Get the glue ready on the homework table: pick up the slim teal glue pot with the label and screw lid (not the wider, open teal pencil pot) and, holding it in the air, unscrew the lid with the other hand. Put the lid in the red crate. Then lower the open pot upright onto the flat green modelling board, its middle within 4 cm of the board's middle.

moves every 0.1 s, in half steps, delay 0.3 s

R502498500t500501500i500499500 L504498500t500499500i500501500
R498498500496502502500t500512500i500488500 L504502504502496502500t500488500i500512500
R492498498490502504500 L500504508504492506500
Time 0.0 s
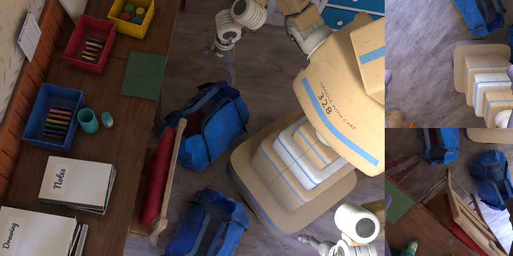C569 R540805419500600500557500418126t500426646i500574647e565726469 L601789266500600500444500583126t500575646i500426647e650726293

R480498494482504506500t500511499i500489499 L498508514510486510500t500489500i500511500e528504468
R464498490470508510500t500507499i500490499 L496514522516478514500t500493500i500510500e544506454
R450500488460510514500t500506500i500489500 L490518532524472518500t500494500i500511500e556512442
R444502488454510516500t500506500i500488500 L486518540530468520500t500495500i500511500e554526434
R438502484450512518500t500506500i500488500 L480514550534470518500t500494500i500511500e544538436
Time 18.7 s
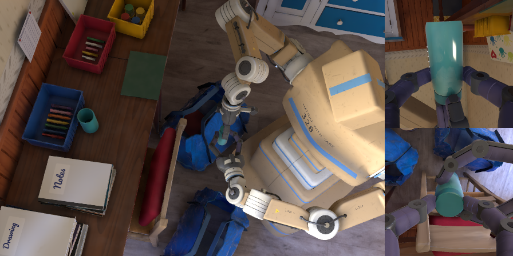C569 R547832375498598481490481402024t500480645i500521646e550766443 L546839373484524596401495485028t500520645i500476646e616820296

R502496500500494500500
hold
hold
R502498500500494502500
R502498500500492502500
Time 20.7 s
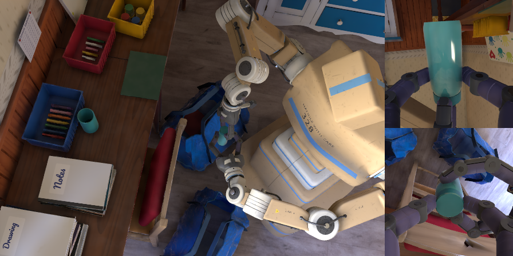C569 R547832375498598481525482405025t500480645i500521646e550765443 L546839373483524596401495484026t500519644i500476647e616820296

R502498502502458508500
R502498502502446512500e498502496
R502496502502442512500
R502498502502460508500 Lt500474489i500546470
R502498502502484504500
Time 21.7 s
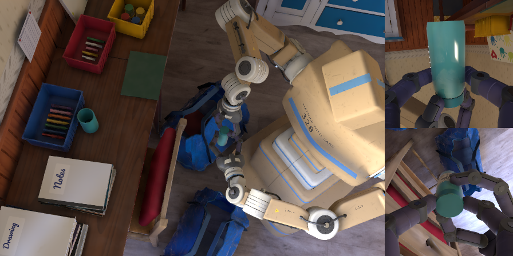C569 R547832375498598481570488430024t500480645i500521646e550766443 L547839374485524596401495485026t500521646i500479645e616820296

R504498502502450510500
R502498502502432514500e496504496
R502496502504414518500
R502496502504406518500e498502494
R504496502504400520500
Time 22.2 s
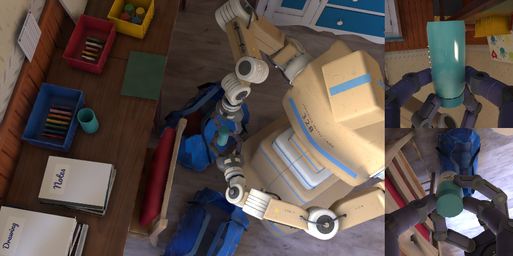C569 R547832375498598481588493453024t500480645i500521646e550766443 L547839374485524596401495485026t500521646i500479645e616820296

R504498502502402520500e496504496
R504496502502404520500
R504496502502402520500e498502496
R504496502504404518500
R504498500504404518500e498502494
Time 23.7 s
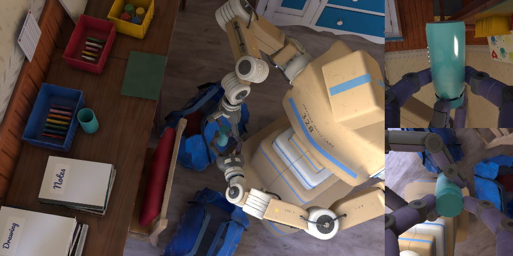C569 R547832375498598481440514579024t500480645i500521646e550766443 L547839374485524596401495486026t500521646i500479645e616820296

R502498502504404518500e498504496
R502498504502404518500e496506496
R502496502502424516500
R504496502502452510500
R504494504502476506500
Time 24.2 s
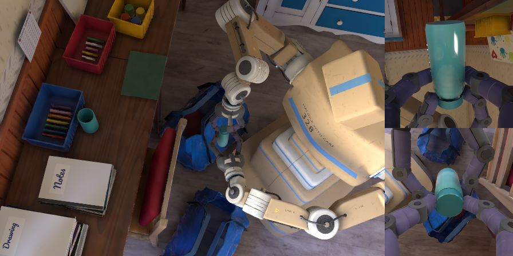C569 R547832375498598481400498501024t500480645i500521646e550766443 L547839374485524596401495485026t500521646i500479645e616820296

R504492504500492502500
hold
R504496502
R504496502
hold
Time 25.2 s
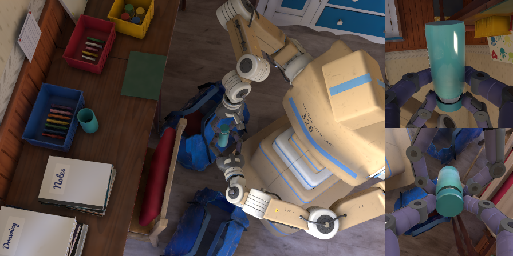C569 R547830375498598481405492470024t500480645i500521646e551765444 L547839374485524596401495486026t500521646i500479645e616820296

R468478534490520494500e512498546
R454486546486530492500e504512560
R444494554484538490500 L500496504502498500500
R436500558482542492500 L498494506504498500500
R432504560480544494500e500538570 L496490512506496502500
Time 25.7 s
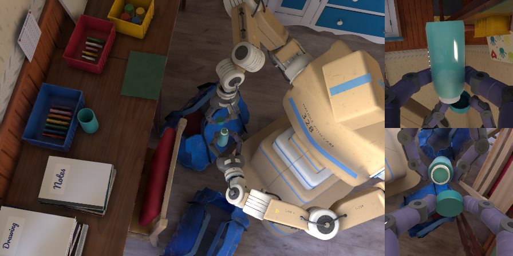C569 R541826382499597476402494482024t500480645i500521646e555761451 L547839373484524596401495485026t500521646i500479645e616820296

R434504562480546496500e510532566 L492488516508492502500
R434502560482548500500e510534560 L488484520512490502500
R432502560482548502500 L486482524514490504500
R434504560484546504500 L484484526514488504500
R434504562484548506500e512536544 L484484526516488502500
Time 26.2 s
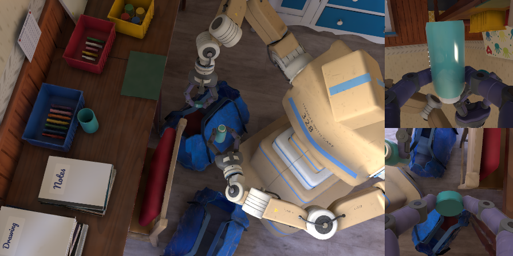C569 R523826397493591459403502522024t500480645i500521646e556770471 L544837376480518596402496480026t500521646i500479645e616822297

R434504560486548508500e510534536 L484482526516488500500
R432504562488548508500e508532530 L484482524514488502500
R430508564490546510500e506528524 L486486524512488502500
R430512566494546510500e502528518 L488486520510490500500
R430514568496544510500 L494488514508494500500
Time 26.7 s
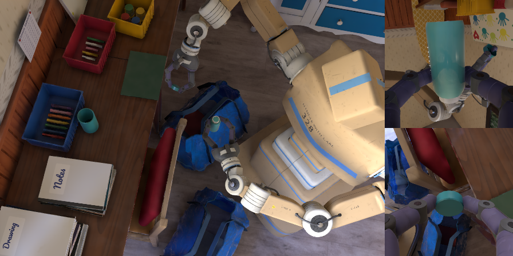C569 R503828413470583454421506561024t500480645i500521646e559782485 L538833383470505595405497470026t500521646i500479645e616830300

R428518570496544510500 L496492508506496502500
R428516568498544510500
R428516570500544510500
R428516570500544512500
R426516570500544514500
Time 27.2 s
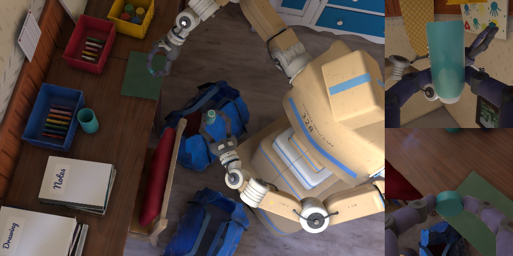C569 R483833432448578465451506587024t500480645i500521646e559790491 L535830387464498593407499464026t500521646i500479645e616834304

R426516572502544514500
R426516570504544514500
R424516570504544516500
R426514568506542516500
R434512560506538514500
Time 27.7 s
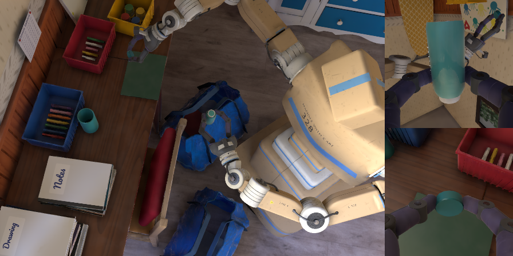C569 R462839451432572489488504599024t500480645i500521646e556792489 L535830387464498593407499464026t500521646i500479645e616834304

R444508550506532514500
R462504532504522510500
R474500520504514508500
R488498508502508504500
hold
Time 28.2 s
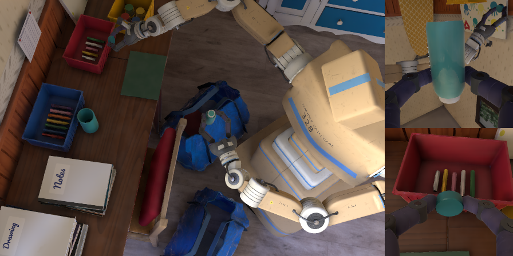C569 R444844469425564516522501598024t500480645i500521646e548789478 L535830387464498593407499464026t500521646i500479645e616834304

hold
hold
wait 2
R504494500
hold
hold
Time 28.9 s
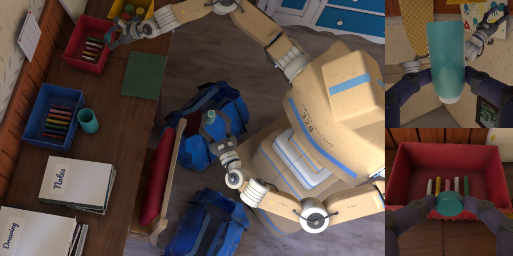C569 R441845470425563521527500596024t500480645i500521646e546789474 L535830387464498593407499464026t500521646i500479645e616834304

hold
R498500502
R490508504
R478520508
R468530510 Lt500469485i500542476
R458536514
R454542516
R458544514
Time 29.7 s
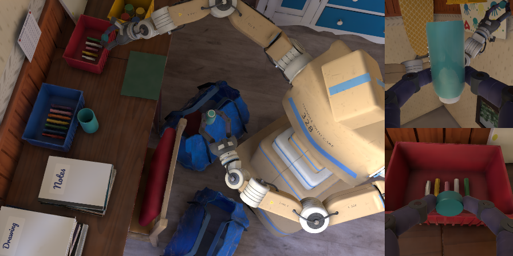C569 R437848472425563521527500596024t500480645i500521646e544790472 L535830387464498593407499464026t500521646i500479645e616834304

R466542510
R478536508
R488528506
R494518502500500504500e488530472
R500508500e494508476
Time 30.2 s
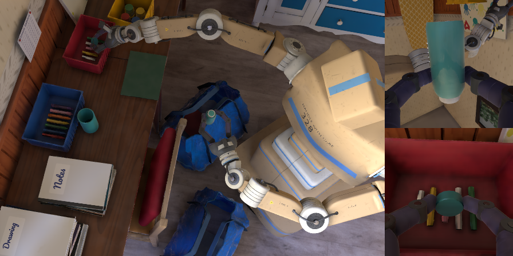C569 R426861475425563521527500596024t500480645i500521646e535802459 L535830387464498593407499464026t500521646i500479645e616834304

R506500500500500500500e498504482
R508498500
hold
hold
hold
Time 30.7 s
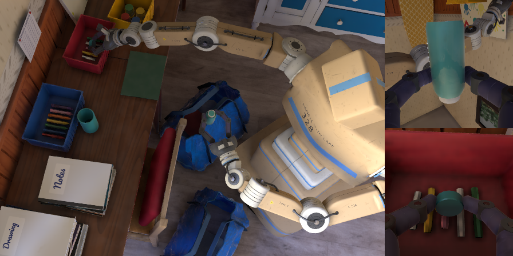C569 R423865476425562521526500596024t500480645i500521646e533807453 L535831387464498593407499464026t500521646i500479645e616834304

hold
R508494500
R510494500
hold
hold
hold
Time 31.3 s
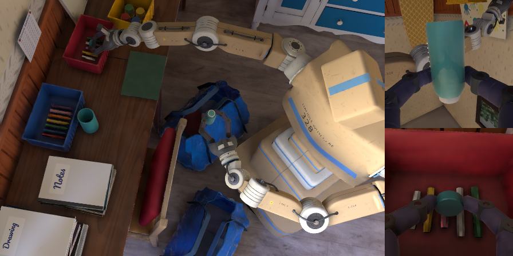C569 R424865476425562521527500596024t500480645i500521646e533807453 L535830387464498593407499464026t500521646i500479645e616834304

Rt500523490i500465483
R506492498t500508497i500487496
Rt500499500i500501500
Rt500497500i500503500
R508494500t500495500i500504500
Rt500483500i500516499
R510490498i500515500
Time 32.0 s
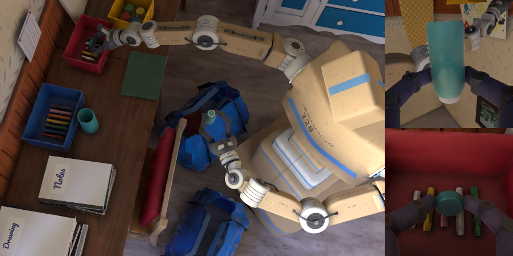C569 R424865476425562521527500596027t500479645i500522647e533806453 L535830387464498593407499464026t500521646i500479645e616834304

R512482496t500489501i500511500
R522466494
R534452492
R548440486
R562432482498500500500
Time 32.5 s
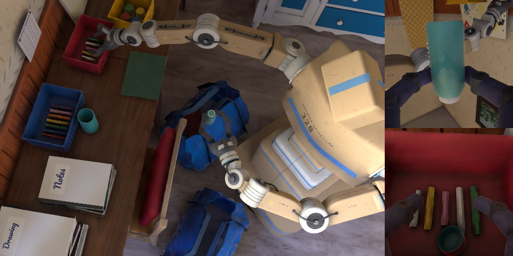C569 R425864476425562520526500596059t500462645i500537646e533804454 L535830387464498593407499464026t500521646i500479645e616834304

R574430472490498502500
R580434464480498504500
R584442454466496506500
R586448446454494506500
R586454438444494502500
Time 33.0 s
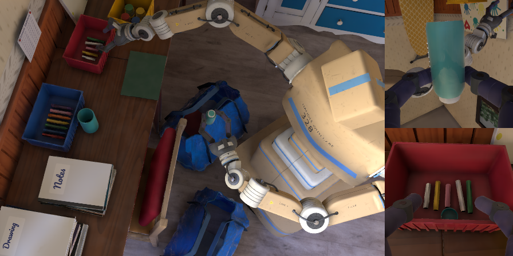C569 R438849471423562518526504597060t500461646i500538647e543781462 L535830387464497593407499464026t500521646i500479645e616834304

R586458432438492496500
R584462430438492488500
R586462430438492482500
R588468432438494476500
R588472432440494470500
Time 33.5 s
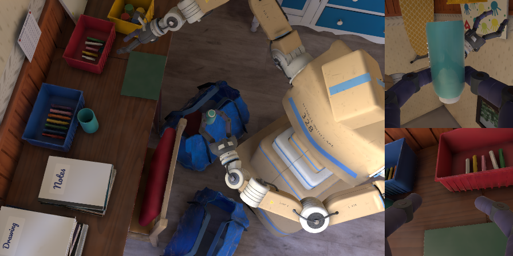C569 R460836456421560488521544587060t500461646i500538647e565774484 L535830387464498593407499464026t500521646i500479645e616834304

R590478432442496464500
R592484434448498458500
R594486434452500452500
R594486434456500446500
R590488436460500442500
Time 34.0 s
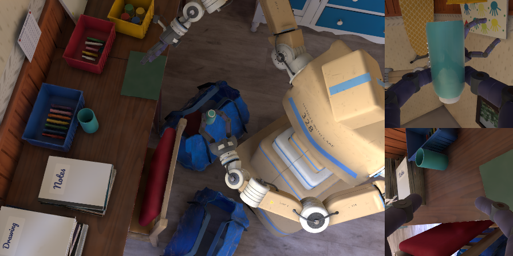C569 R483829437436559451532578553060t500461646i500538647e578779497 L535830387464498593407499464026t500521646i500479645e616834304

R586490440464502440500
R582494442470502438500
R578496444474500436500
R574500448480500436500
R570500452484500436500
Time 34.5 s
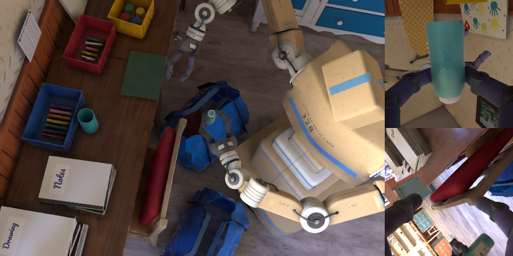C569 R507827419464560429569569523060t500461646i500538647e582784501 L535830387464498593407499464026t500521646i500479645e616834304

R564502456490498440500
R554500462496498448500
R542500470500498458500
R528498482500500474500
R516498490500500486500
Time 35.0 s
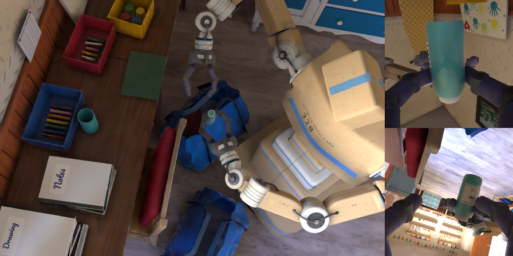C569 R527827406498558419596523514060t500461646i500538647e575791501 L535830387464498593407499464026t500521646i500479645e616834304

hold
hold
hold
hold
hold
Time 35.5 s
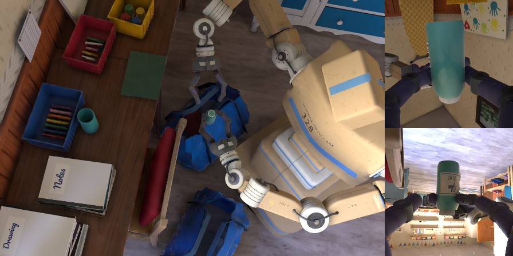C569 R533828401511557419599501514060t500461646i500538647e569793499 L535830387464498593407499464026t500521646i500479645e616834304

R500498500
R500500500
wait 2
R504502494t500504500i500496500
R506508486500500502500t500505500i500495500
R508516474t500505500
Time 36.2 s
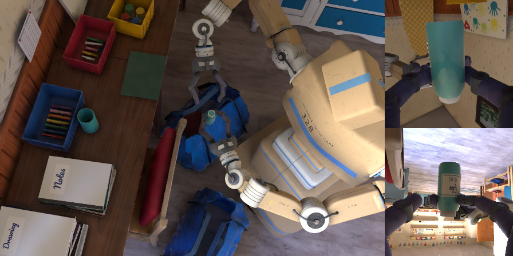C569 R533828401511557419599501514060t500461646i500538647e569794499 L535830387464498593407499464026t500521646i500479645e616834304

R510522464500500504500t500505500i500495500
R508526460t500505500i500495500
R508524462t500505500i500495500 Lt500469484i500541477
R508518470t500506500i500495500
R508510480t500506500i500495500
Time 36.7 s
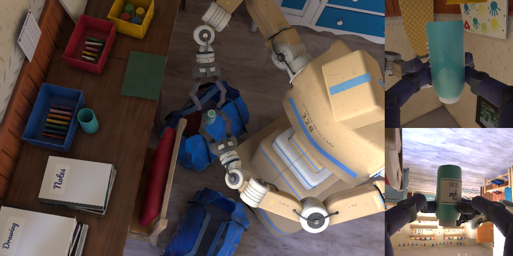C569 R534832395510557419599502514050t500467646i500533647e565796497 L535830387464498593407499464026t500521646i500479645e616834304

R504504490t500506500i500495500
Rt500506500i500495500
Rt500500499i500495500
Rt500504499i500495499
Rt500510497i500486496
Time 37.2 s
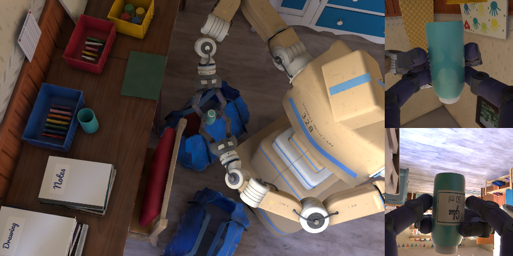C569 R535837388510557419599503514034t500475646i500526647e560797494 L535830387464498593407499464025t500520645i500478645e616834304

Rt500517494i500479492
Rt500518493i500476490 Lt500476490i500533485
Ri500475490 Lt500492497i500512496
R504496502t500517494 Lt500501500i500499500
Lt500503500i500498500
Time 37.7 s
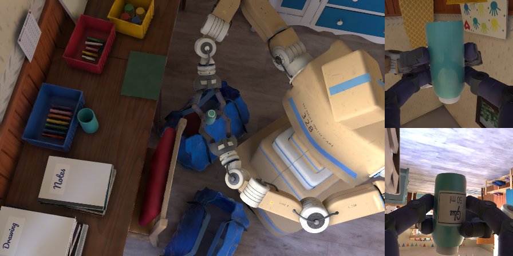C569 R535837388510557419599503514029t500478646i500524646e560797494 L535830387464498593407499464025t500520645i500478645e616834304

R502496502 Lt500505500i500496500
Lt500516500i500486500
R502496502 Lt500515500i500485500
R502494508 Lt500510500i500491500
R498490516498502502500
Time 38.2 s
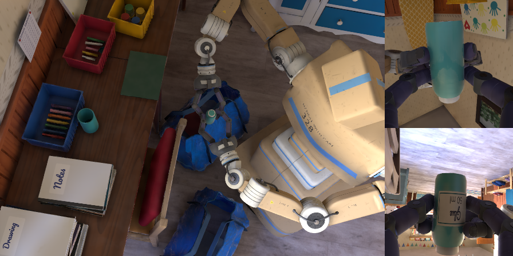C569 R535837389510557419599503514029t500478646i500523646e560797494 L535830387464498593407499464034t500525646i500474646e616834304

R488484532498506502500 Li500500501
R478480546498510500500
R464478558498514500500
R448478566498520502500
R434482568498526502500
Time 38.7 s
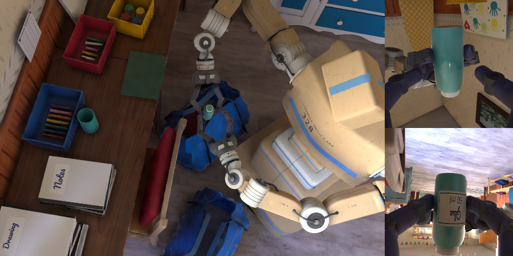C569 R532835394507556418599504511029t500478646i500523646e562799497 L535830387464498593407499464058t500537646i500463646e616834304

R426486566498530500500
R422494568498532500500
R426504566498532500500
R424514568496532502500
R426524570496532502500
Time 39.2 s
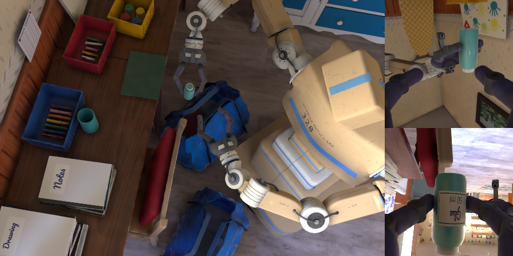C569 R514831411489554417599504489029t500478646i500523646e573794501 L535830387464498593407499464058t500537646i500463647e616834304

R430532570498532500500
R430536570498532500500
R436542564496532500500
R444550558496530500500
R454558550496528500500
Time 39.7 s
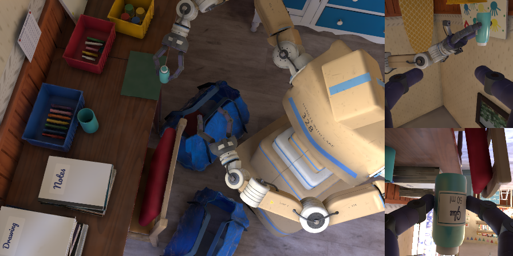C569 R493837430465552422592503461029t500478646i500523646e575795503 L535830387464498593407499464058t500537646i500463647e616834304

R462562542498526502500
R470560536498522502500
R476552528498518500500
R486536518498514500500
R492524512500510500500
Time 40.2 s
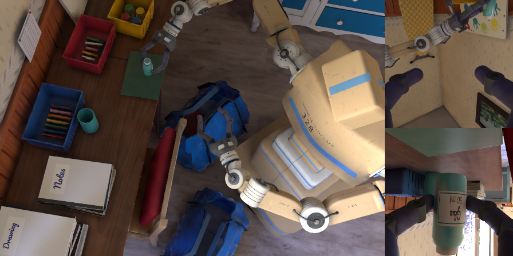C569 R479853445446549431579501439029t500478646i500523646e573801503 L535830387464498593407499464058t500537646i500463647e616834304

R498508506
hold
hold
hold
hold
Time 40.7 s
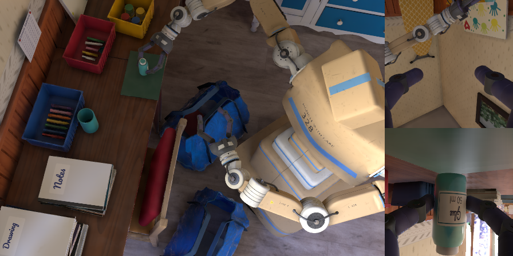C569 R475861449441549436574500432029t500478646i500523646e570804503 L535830387464498593407499464058t500537646i500463647e616834304

R502494498
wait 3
R504502498
R504508498
R502518500
R502524500502500502500
R502520500
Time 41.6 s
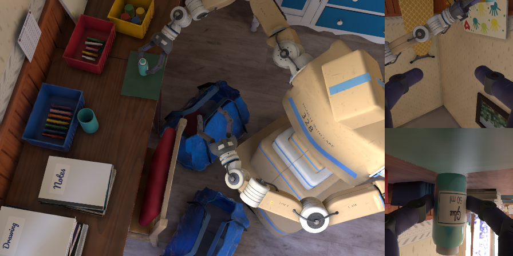C569 R475861449441549436574500432029t500478646i500523646e570804503 L535830387464498593407499464058t500537646i500463647e616834304

R502516500502500500500
R502510500
R504504500
hold
hold
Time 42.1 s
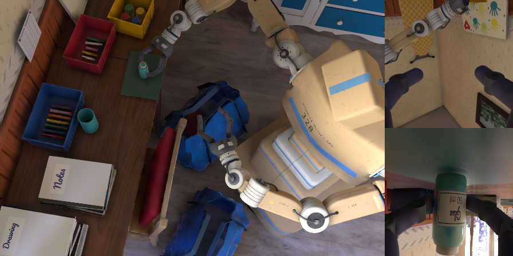C569 R475867449441549436574501433029t500478646i500523646e569806502 L535830387464498593407499464058t500537646i500463647e616834304

hold
Rt500513496i500481493
Rt500504499i500493498
Rt500499500i500501500
Rt500497500i500503500
Rt500495500i500505500
R504496500t500483500i500516500
R506492502t500485500i500513500
R508490506
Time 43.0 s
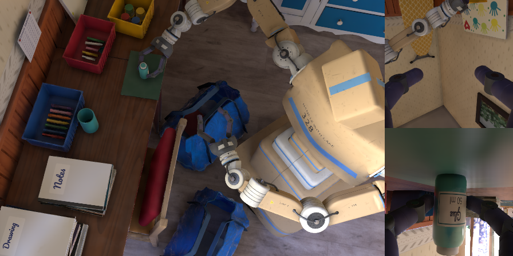C569 R475868449441549436574501432033t500476646i500526646e568807502 L535830387464498593407499464058t500537646i500463647e616834304

R514482514t500497500i500503500
R522474522
R532460530
R536452534
R534448534
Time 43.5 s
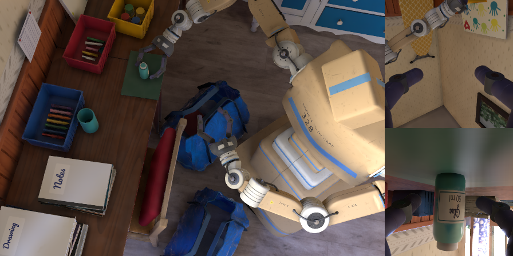C569 R476867450441549436574501432062t500460646i500539647e570805503 L535830387464498593407499464058t500537646i500463647e616834304

R530450528
R522460520
R514474512
R508484506
hold
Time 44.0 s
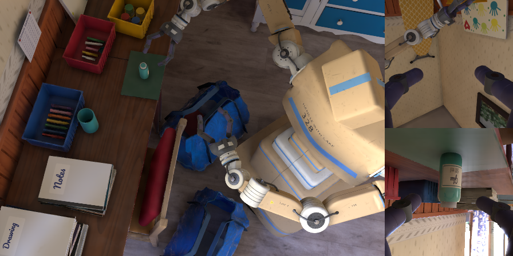C569 R484855459441549437574501432062t500460646i500539647e581796505 L535830387464498593407499464058t500537646i500463647e616834304

hold
hold
hold
hold
hold
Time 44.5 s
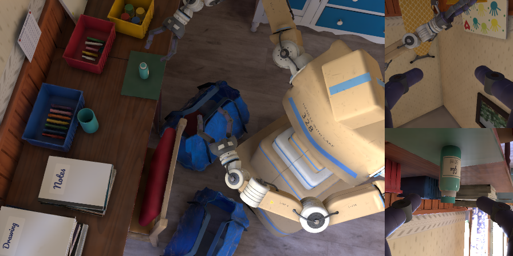C569 R486852460441549436574501432062t500460646i500539647e583795505 L535830387464498593407499464058t500537646i500463647e616834304

hold
hold
hold
hold
hold
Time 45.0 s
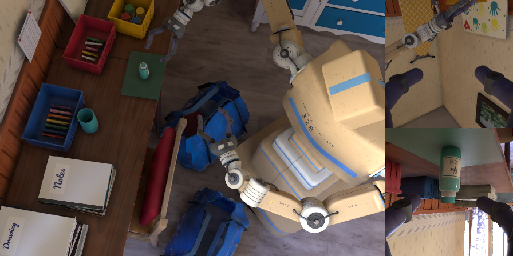C569 R486852460441549436574501432062t500460646i500539647e583795505 L535830387464498593407499464058t500537646i500463647e616834304

done
